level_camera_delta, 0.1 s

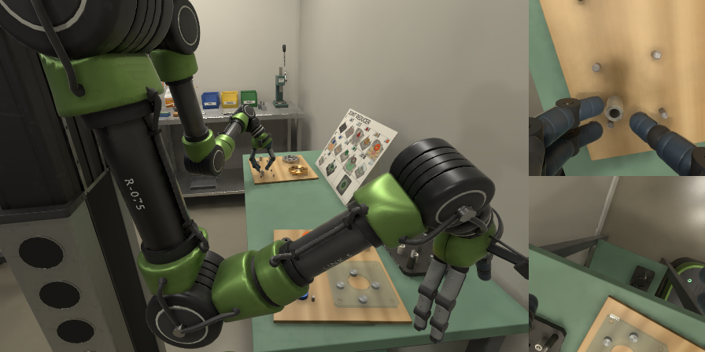R 279 344 307, 17 98 0, -84 15 -51, 126, tips 0 -75 146, 12 74 147, -12 74 147. L -21 462 1137, 0 100 0, 99 0 -15, 20, tips 0 19 146, 12 -18 146, -12 -18 146. Base. Camera 515, -1 41 91, 100 3 0

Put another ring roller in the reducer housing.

R500500500t500500500i500500500m500500500 L500515500501499500500i500500500m500500500 B500500500
